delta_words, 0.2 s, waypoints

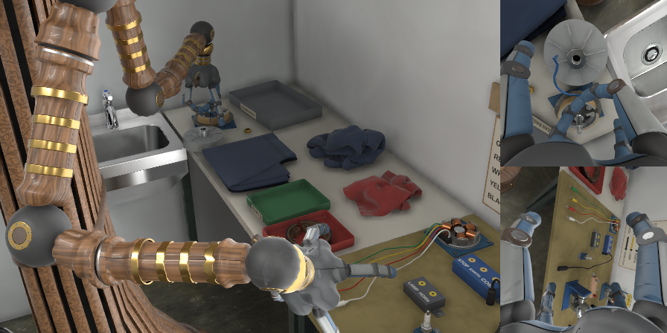R 116 757 883, 40 68 61, 91 -37 -19, 195, tips 0 -110 179, 109 0 179, 0 109 179, -109 0 179. L -217 866 1972, -8 100 -3, -79 -9 -60, 0, tips 0 7 163, 119 0 176, 0 -9 163, -118 0 176. Base. Camera 962, -3 49 87, 100 5 0

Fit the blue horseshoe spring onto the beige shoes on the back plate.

R right 0 L right 5 up 25 away 36 tipaway 1 cw 3 tipright 2 open 1t500495496i498500501m501509492r502500500 B500500500
